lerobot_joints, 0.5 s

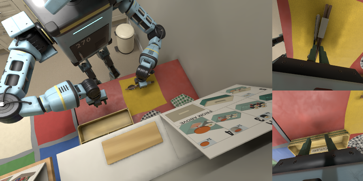R joints 115 43 -118 125 -107 71 -75, 395 -193 135, 16 -6 -99, 34 94 0, 46. L joints 67 27 -70 99 57 -94 -50, 435 112 40, 0 -1 -100, 91 -41 1, 12. Torso joints 484. Base. Camera 666 -180 964, -22 24 -94, 66 75 4
{"right_j1.pos": 115.1, "right_j2.pos": 42.8, "right_j3.pos": -117.7, "right_j4.pos": 125.1, "right_j5.pos": -106.6, "right_j6.pos": 70.9, "right_j7.pos": -74.7, "right_grip.pos": 42, "left_j1.pos": 66.8, "left_j2.pos": 27.5, "left_j3.pos": -70.3, "left_j4.pos": 99.1, "left_j5.pos": 56.8, "left_j6.pos": -93.8, "left_j7.pos": -49.8, "left_grip.pos": 10, "t1.pos": 483.8, "forward.pos": 0.0, "left.pos": 0.0, "turn_left.pos": 0.0}

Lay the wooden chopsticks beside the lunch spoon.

{"right_j1.pos": 115.1, "right_j2.pos": 42.8, "right_j3.pos": -117.7, "right_j4.pos": 125.1, "right_j5.pos": -106.7, "right_j6.pos": 70.9, "right_j7.pos": -74.7, "right_grip.pos": 42, "left_j1.pos": 66.2, "left_j2.pos": 27.4, "left_j3.pos": -70.6, "left_j4.pos": 98.4, "left_j5.pos": 56.3, "left_j6.pos": -93.0, "left_j7.pos": -50.2, "left_grip.pos": 7, "t1.pos": 483.8, "forward.pos": -0.1, "left.pos": -0.1, "turn_left.pos": 0.0}
